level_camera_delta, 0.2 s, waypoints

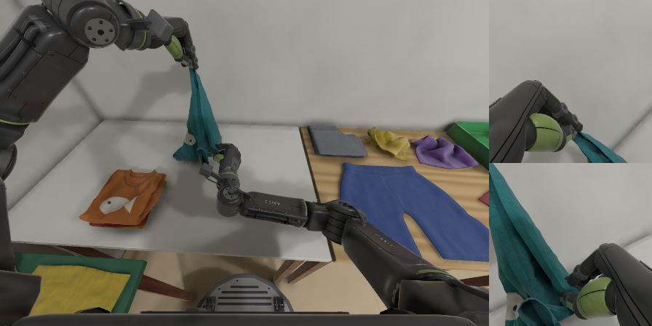R -102 411 429, -63 33 71, 63 -32 71, 0, tips 15 41 124, 21 50 126, 6 48 126, -13 47 122, -28 49 110. L -133 157 473, 20 88 44, -34 48 -81, 0, tips 12 -48 123, 21 -48 125, 1 -52 126, -13 -47 122, -28 -49 109. Base. Camera 1297, 0 75 66, 100 0 0

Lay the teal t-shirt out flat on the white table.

R505498500500498495500t505536480i497480490m499489493r500500500l500500500 L500500500500500500501t509469481i497521489m504512493r500499500l500499500 B500500500
